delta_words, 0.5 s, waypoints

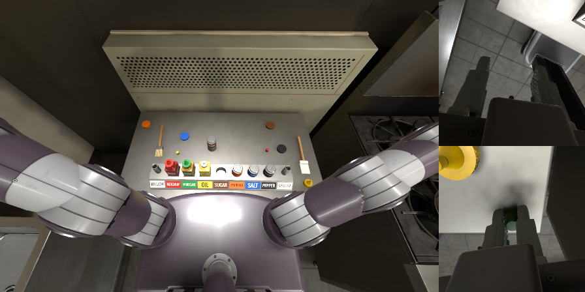R 480 806 188, 0 100 0, 98 0 18, 14. L -455 608 162, 1 100 0, 97 -1 26, 49. Base. Head 0 60. Camera 1682, 0 87 50, 100 0 0

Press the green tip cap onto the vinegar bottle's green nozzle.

R left 105 up 117 away 78 cw 1 close 14 L away 1 B500500500
